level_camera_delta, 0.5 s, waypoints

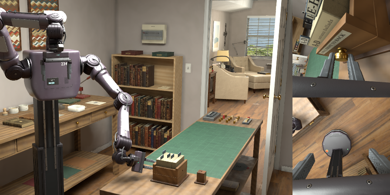R -416 234 1668, 0 100 0, -84 0 -55, 110. L 54 742 1867, 90 31 30, -18 90 -39, 24. Base. Camera 1650, 0 19 98, 100 -1 0

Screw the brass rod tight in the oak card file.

R501500499 L501501498527500487515 B500500500
